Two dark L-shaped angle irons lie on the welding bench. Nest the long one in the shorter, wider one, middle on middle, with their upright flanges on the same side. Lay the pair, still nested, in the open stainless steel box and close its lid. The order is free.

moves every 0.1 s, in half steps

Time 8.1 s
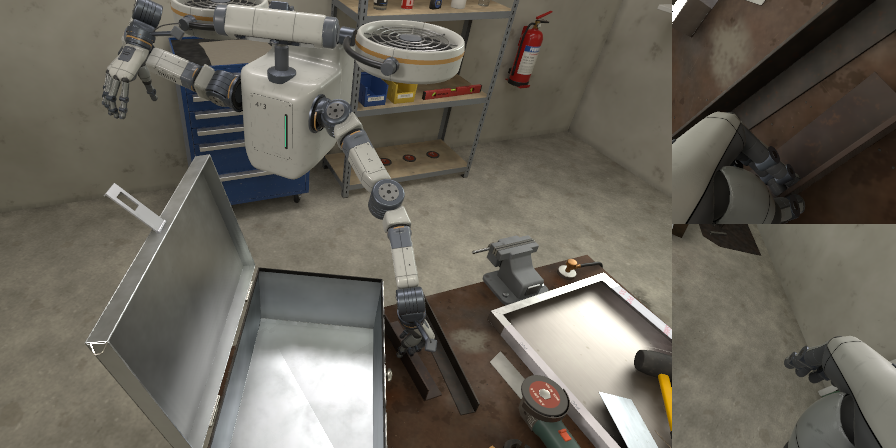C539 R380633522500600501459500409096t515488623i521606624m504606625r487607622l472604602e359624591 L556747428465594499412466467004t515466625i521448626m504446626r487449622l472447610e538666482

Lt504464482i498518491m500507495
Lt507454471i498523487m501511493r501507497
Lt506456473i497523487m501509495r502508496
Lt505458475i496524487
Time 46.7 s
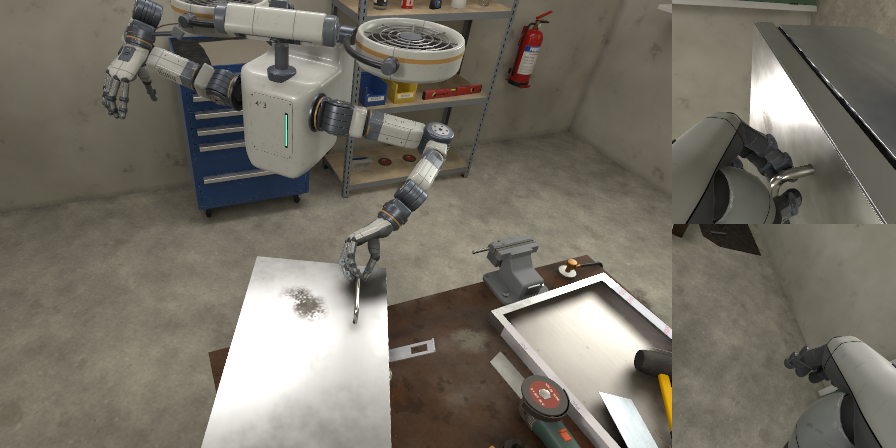C539 R380633522500600500459500409096t515488623i521606624m504606625r487607622l472604602e359623591 L521691439497569428600497492016t516465623i522435626m504433625r488446618l472437609e574649529

L498510510i499479500m501482499r500464502
L498510508t500515501i499491500m500491500r502478500l500487500
L500504506r501496500l501494499
L502498506r500503501
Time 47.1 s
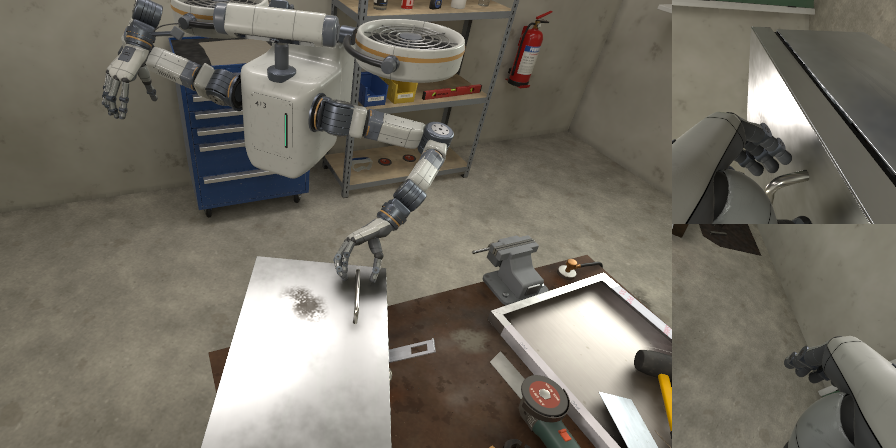C539 R380633522500600501459500409096t515488623i521606624m504606625r487607622l472604602e359623591 L521692440496570429600496491050t515485624i521420625m504420625r488416621l472419610e574649530

L500484508
L500468512500500498500e500504510
L499454516e500508514
L499444520500500498500
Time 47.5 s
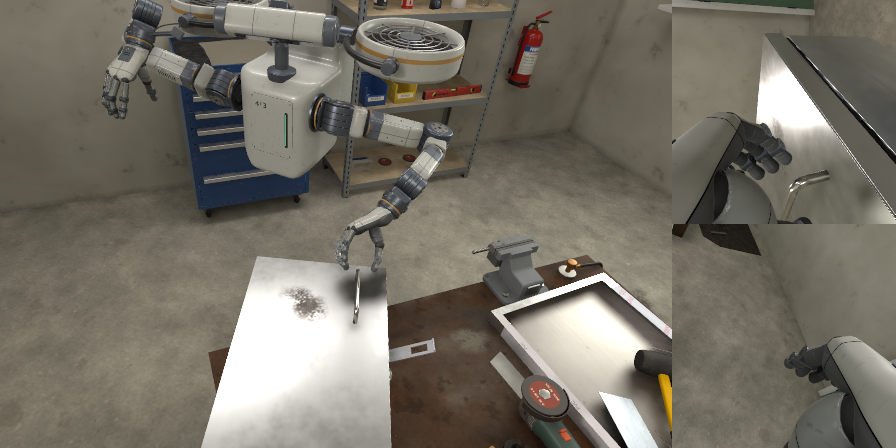C539 R380633522500600501459501409096t515488623i521606624m504606625r487607622l472604602e359623591 L521684443497570429600495491050t515485624i521420625m504420625r488420621l472418609e574650533

L499436524
L497430528
L499430530
L501434530e500504508
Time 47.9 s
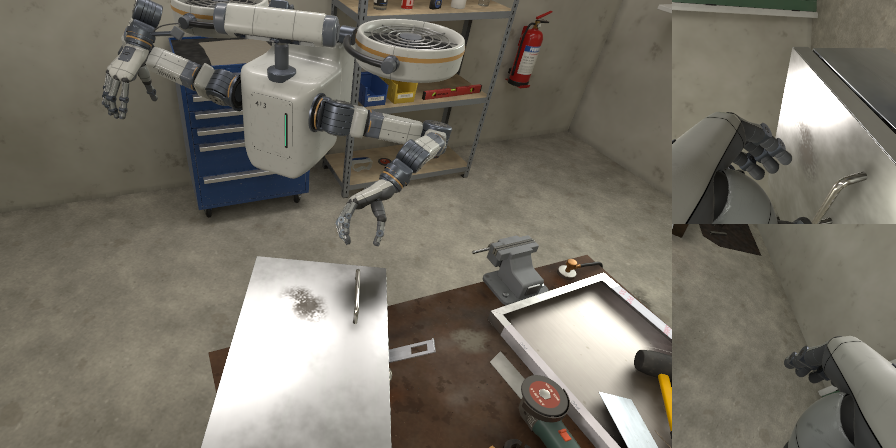C539 R380633522500600501459501409096t515488623i521606624m504606625r487607622l472604602e359623591 L521669449498570429599495491050t515485624i521420625m504420625r488420621l472418609e574649536

L499452522e500506504
L500472512e500502500
L500486506
hold
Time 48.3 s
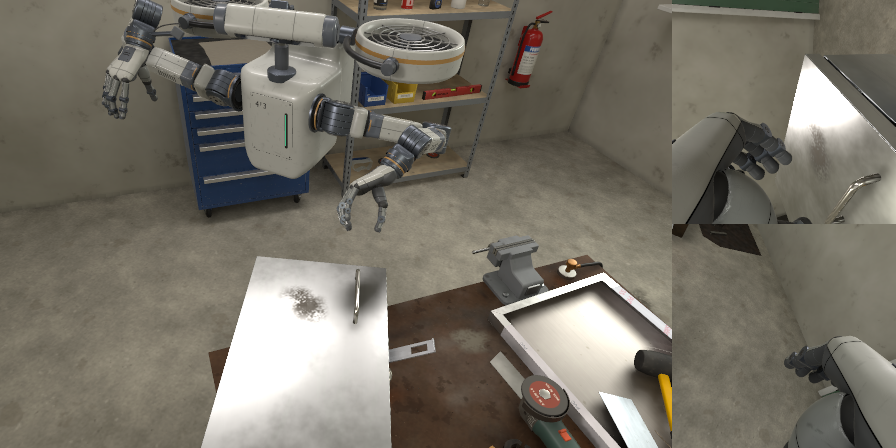C539 R380633522500600501459501409096t515488623i521606624m504606625r487607622l472604602e359624591 L521664452498570429599495491050t515485624i521420625m504420625r488420621l472418609e574650536

hold
hold
hold
hold
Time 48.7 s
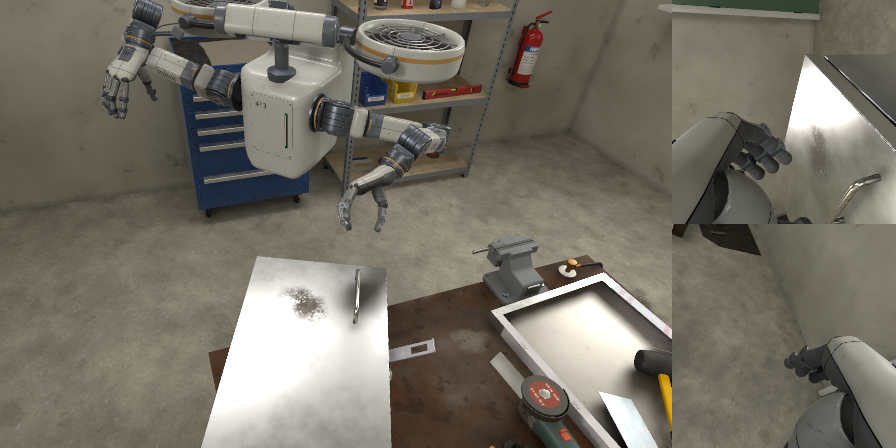C539 R380633522500600501459500409096t515488623i521606624m504606625r487607622l472604602e359623591 L521664452498570429599495491050t515485624i521420625m504420625r488420621l472418609e574650536

hold
hold
hold
hold
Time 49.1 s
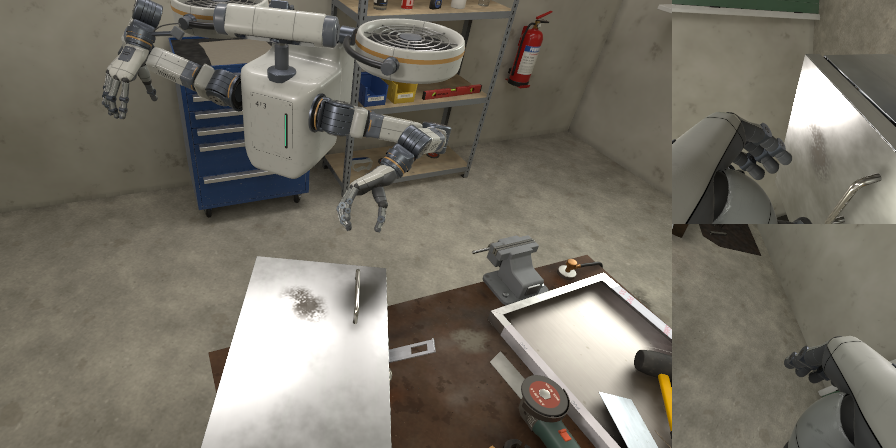C539 R380633522500600501459500409096t515488623i521606624m504606625r487607622l472604602e359623591 L521664452498570429599495491050t515485624i521420625m504420625r488420621l472418609e574650536

done
